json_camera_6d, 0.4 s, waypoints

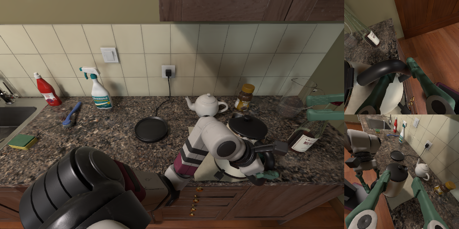R 351 -18 357, -73 5 69, 55 -55 62, 52. L 275 153 419, 79 45 41, -1 69 -72, 25. Camera 595, 0 -75 -66
{"right": {"position": [0.351, -0.018, 0.357], "rotation": [-0.407, -0.833, -0.374, 0.554, -0.551, 0.624], "gripper": 0.052}, "left": {"position": [0.275, 0.153, 0.419], "rotation": [0.608, -0.567, -0.556, -0.014, 0.693, -0.721], "gripper": 0.025}}

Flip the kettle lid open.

{"right": {"position": [0.321, -0.016, 0.383], "rotation": [-0.408, -0.832, -0.375, 0.555, -0.553, 0.621], "gripper": 0.052}, "left": {"position": [0.283, 0.159, 0.403], "rotation": [0.600, -0.493, -0.630, -0.112, 0.728, -0.677], "gripper": 0.001}}
